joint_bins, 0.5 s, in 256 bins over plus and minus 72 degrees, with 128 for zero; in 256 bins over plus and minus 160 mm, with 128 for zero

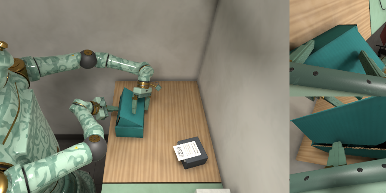R joints 76 -18 -110 83 47 -101 -26, 443 198 111, 80 21 -56, 6 -96 -27, 0. L joints 85 23 -97 43 -81 98 -68, 570 155 117, -27 -55 -79, -69 -46 56, 108. Torso joints 340. Base. Camera 405 -503 986, 18 64 -75, 96 -27 1

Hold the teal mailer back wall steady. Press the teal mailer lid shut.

128 128 128 128 128 128 128 0 126 129 129 129 128 126 118 251 128 128 128 128
